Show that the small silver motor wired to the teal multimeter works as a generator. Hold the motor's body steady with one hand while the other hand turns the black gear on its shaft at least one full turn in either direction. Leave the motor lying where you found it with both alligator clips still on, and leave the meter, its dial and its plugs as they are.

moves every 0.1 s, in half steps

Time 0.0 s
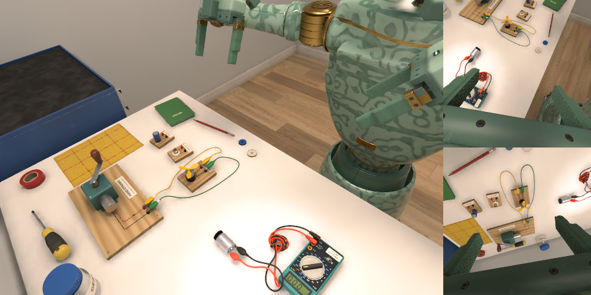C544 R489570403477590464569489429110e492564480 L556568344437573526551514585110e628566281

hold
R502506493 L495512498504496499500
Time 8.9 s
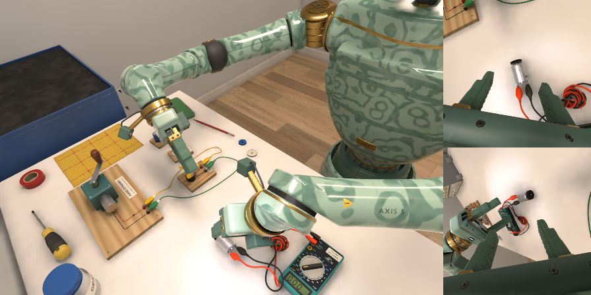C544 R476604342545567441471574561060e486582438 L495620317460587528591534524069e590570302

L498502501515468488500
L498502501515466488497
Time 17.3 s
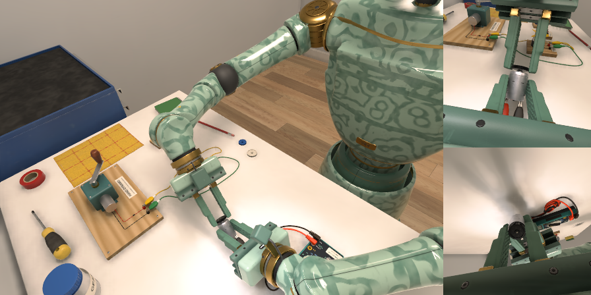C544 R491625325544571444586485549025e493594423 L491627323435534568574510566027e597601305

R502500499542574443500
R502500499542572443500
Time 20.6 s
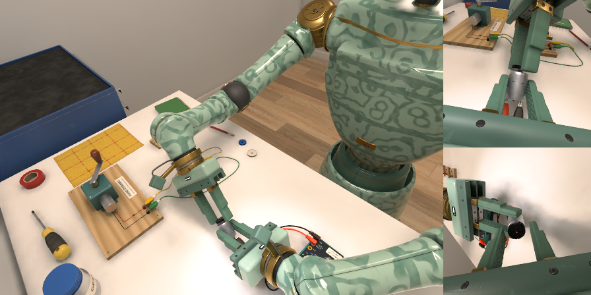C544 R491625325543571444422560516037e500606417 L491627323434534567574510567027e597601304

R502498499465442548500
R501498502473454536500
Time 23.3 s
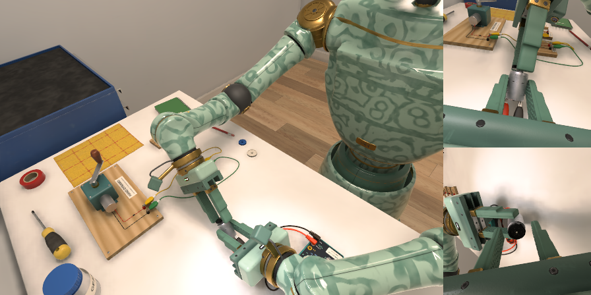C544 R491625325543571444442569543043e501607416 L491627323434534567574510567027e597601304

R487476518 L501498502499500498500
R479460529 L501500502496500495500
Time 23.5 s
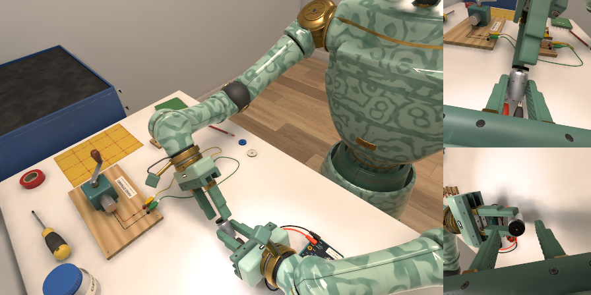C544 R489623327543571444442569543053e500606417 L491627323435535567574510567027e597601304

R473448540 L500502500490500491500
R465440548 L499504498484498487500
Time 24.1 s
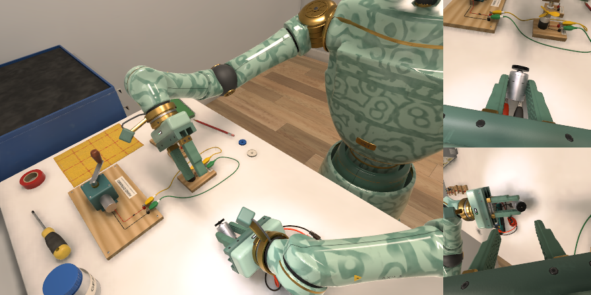C544 R478604341543571444442569543053e492595426 L490629322442559557574510566027e594592302

R483470522 L500508496474498478500
R492484512 L500508496474496478500
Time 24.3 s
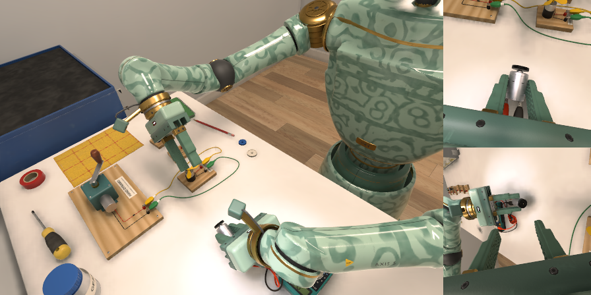C544 R476601343543571444442569543053e491593427 L490630322446566552575510566027e591588303

L500508494476496477500
L500510496474498478500
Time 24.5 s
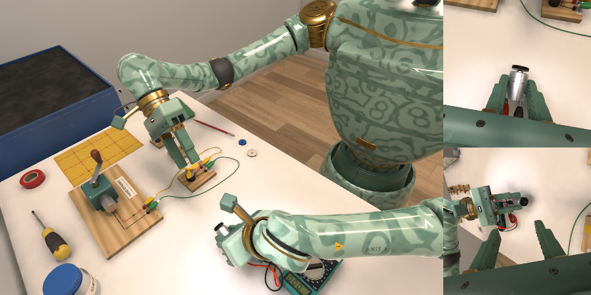C544 R475600344543571444442569543053e490592428 L490632321453577542575509566027e588584305

L499512496474498478500
L500514494477498479500
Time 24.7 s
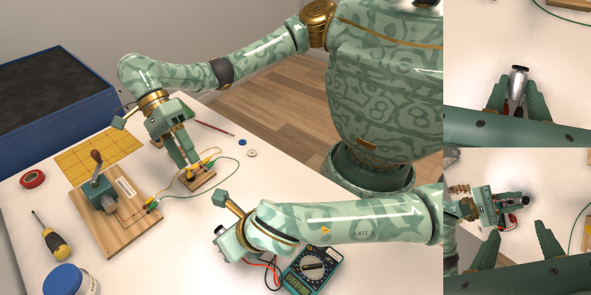C544 R475600344543571445442569543053e490592428 L490633321459585534575509566027e584581309

L500514496478498481500
L499514498484498487500
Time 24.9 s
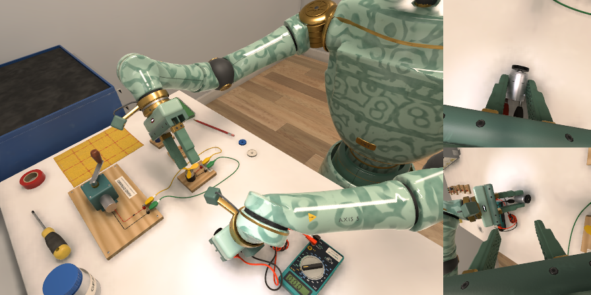C544 R475600344543571445442569543053e490592428 L490635320466590527575509565027e581579313

L499514498491500493518
hold
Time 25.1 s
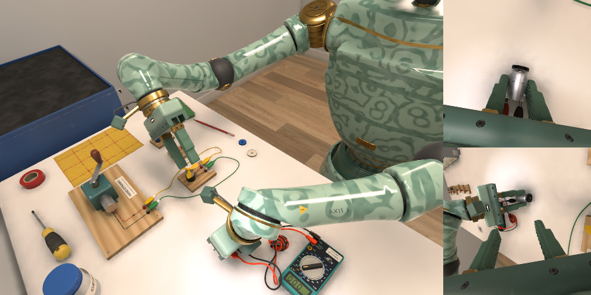C544 R475600344543571444442569543053e490592427 L490637320469592524575509565038e579579317

hold
hold
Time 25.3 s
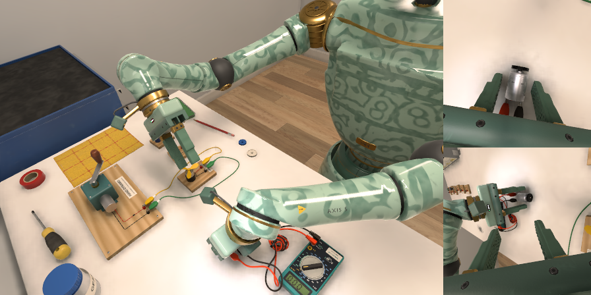C544 R475600344543571445442569543053e490592427 L490637320469592523575509565045e578579317

hold
hold
L504484499
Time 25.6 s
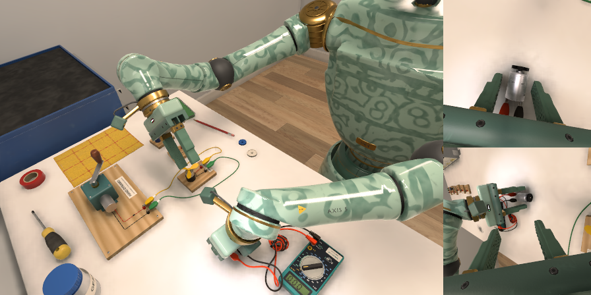C544 R475600344543571444442569543053e490592428 L490637320469592523575509565045e578579317

L507464497
L513436495
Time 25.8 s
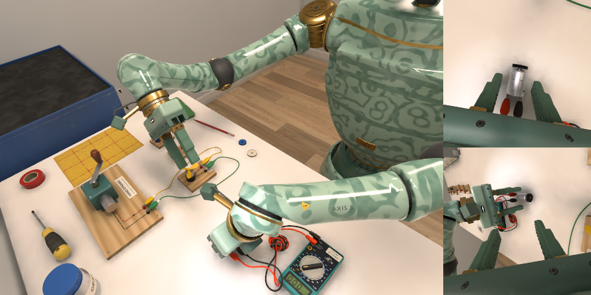C544 R475600344543571444442569543053e490592427 L490634319469592523575509565045e580577315

L519416495499500498525e521448466
L525406499
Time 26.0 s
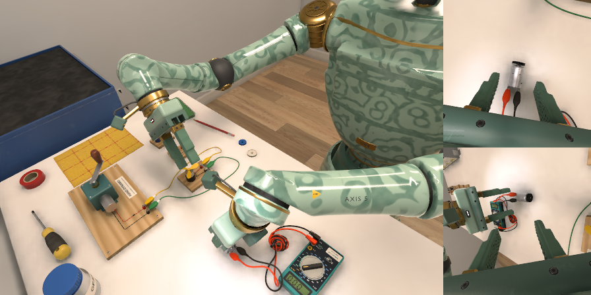C544 R475600344543571444442569543053e490592427 L493622318469592523575509565067e582572311

L529412504500500500500
L526432507
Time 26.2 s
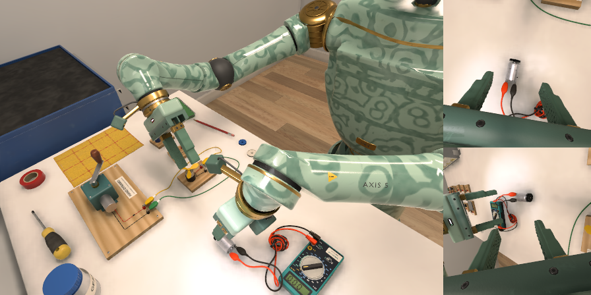C544 R475600344543571444442569543053e490592428 L496613319468592523575510565070e585566307

L522456507
L513478506
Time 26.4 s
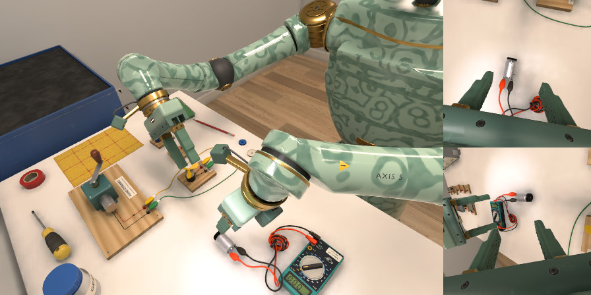C544 R475600344543571444442569543053e490592428 L498609319468592523575510565070e587563304

hold
L501498502
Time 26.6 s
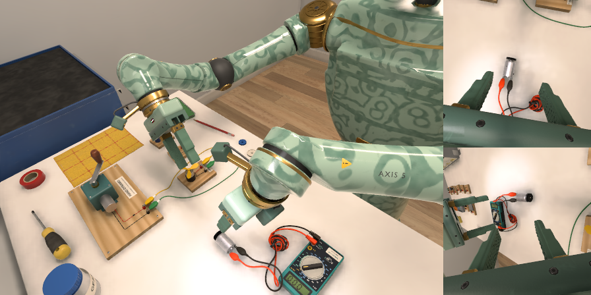C544 R475600344543571444442569543053e490592428 L498609320469592523575509565070e588563304

hold
hold
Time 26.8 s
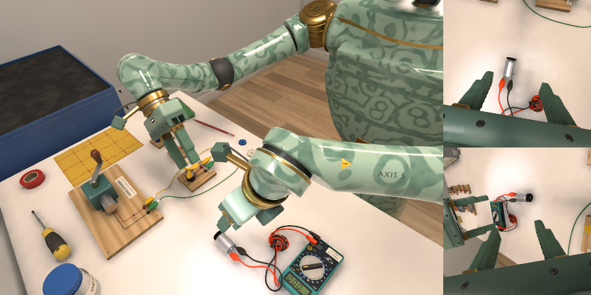C544 R475600344543571444442569543053e490592427 L498609320469592523575509565070e588563304

hold
hold
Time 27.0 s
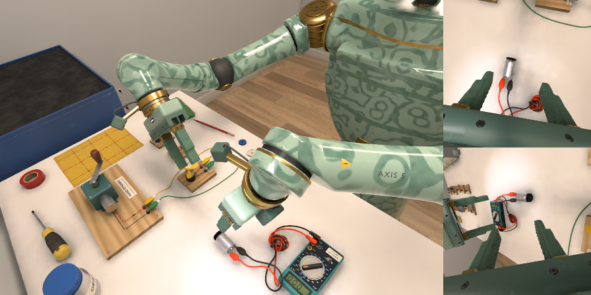C544 R475600344543571444442569543053e490592427 L498609320469592523575509565070e588563304

hold
hold
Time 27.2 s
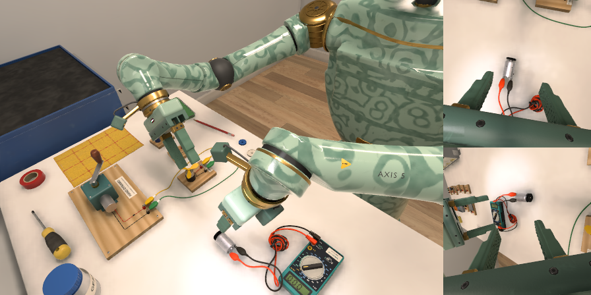C544 R475600344543571444442569543053e490592427 L498609320469592523575509565070e588563304

hold
hold
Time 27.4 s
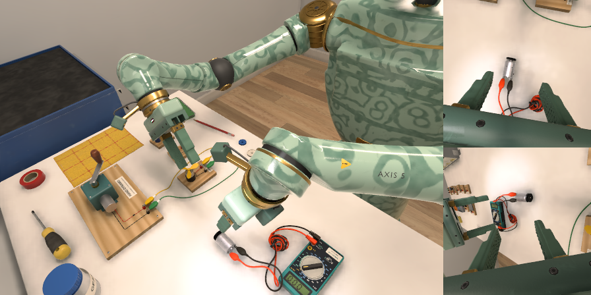C544 R475600344543571444442569543053e490592427 L498609320469592523575509565070e588563304

done
